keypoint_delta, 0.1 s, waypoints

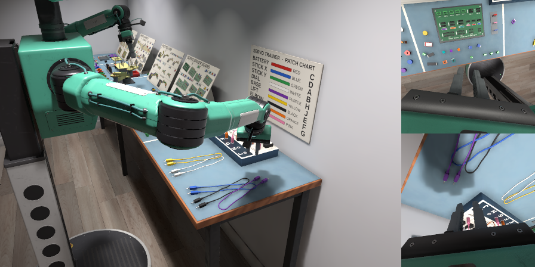R 187 544 957, 8 92 38, -98 0 21, 19. L -345 325 1556, 21 97 -13, 12 -16 -98, 19. Base. Camera 669, 0 44 90, 100 0 0

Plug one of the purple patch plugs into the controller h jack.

R453549464568466510583466543 L500501501500499500500499500 B500500500
